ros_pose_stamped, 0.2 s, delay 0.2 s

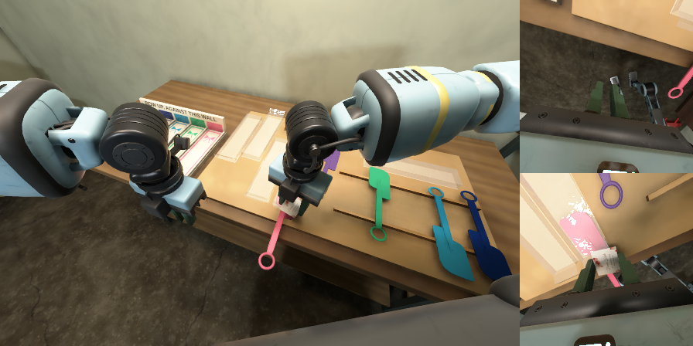R 440 -119 59, 1 -1 -100, -69 -72 0, 41. L 431 116 78, -1 0 -100, -48 -88 1, 14. Base. Head -8 49. Camera 217 -11 442, 65 -9 -75, -14 -99 0
right_pose: {position: {x: 0.4401, y: -0.1192, z: 0.0589}, orientation: {x: 0.928, y: -0.372, z: 0.004, w: 0.002}}
right_gripper: {position: 0.0406}
left_pose: {position: {x: 0.4312, y: 0.1162, z: 0.0778}, orientation: {x: 0.969, y: -0.246, z: -0.004, w: 0.002}}
left_gripper: {position: 0.0144}
base: {forward: 0.0000, left: 0.0000, turn_left: 0.000}
head: {pan: -0.141, tilt: 0.854}

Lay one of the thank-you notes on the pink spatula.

right_pose: {position: {x: 0.3922, y: -0.0728, z: 0.0564}, orientation: {x: 0.967, y: -0.256, z: 0.001, w: 0.000}}
right_gripper: {position: 0.0389}
left_pose: {position: {x: 0.4313, y: 0.1163, z: 0.0782}, orientation: {x: 0.969, y: -0.246, z: -0.003, w: 0.002}}
base: {forward: 0.0002, left: 0.0001, turn_left: 0.000}
